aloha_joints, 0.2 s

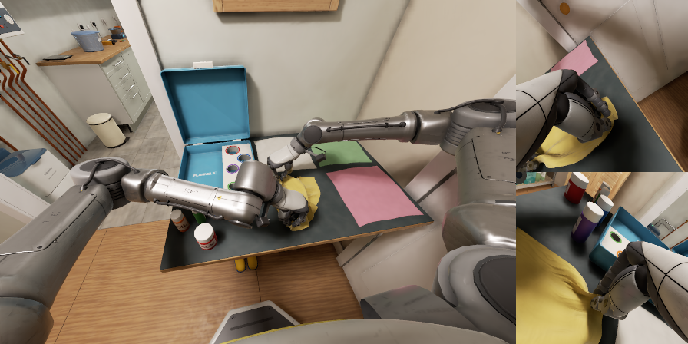R joints 71 69 -80 116 109 -42 -40, 560 -183 33, 1 3 -100, 3 100 3, 0, tips 16 33 134, 19 49 134, 7 49 135, -12 52 131. L joints 72 23 -82 127 52 -56 31, 371 -171 43, 0 -2 -100, 4 100 -2, 0, tips 18 -45 132, 25 -60 135, 6 -50 133, -12 -52 132. Torso joints 692. Base. Head -12 46. Camera 135 -18 541, 68 -14 -72, -20 -98 0
[1.252, 0.402, -1.432, 2.214, 0.914, -0.982, 0.533, 0.00, 0.018, -0.045, 0.132, 0.025, -0.060, 0.135, 0.006, -0.050, 0.133, -0.012, -0.052, 0.132, 1.237, 1.203, -1.397, 2.016, 1.907, -0.729, -0.694, 0.00, 0.016, 0.033, 0.134, 0.019, 0.049, 0.134, 0.007, 0.049, 0.135, -0.012, 0.052, 0.131, 0.692, 0.000, 0.000, 0.000, -0.202, 0.799]

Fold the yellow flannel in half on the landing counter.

[1.252, 0.402, -1.432, 2.214, 0.914, -0.982, 0.533, 0.00, 0.019, -0.060, 0.126, 0.023, -0.048, 0.131, 0.006, -0.047, 0.132, -0.012, -0.053, 0.132, 1.244, 1.208, -1.389, 2.020, 1.916, -0.740, -0.691, 0.00, 0.018, 0.056, 0.126, 0.021, 0.039, 0.129, 0.006, 0.045, 0.132, -0.012, 0.052, 0.131, 0.692, 0.000, 0.000, 0.000, -0.203, 0.799]
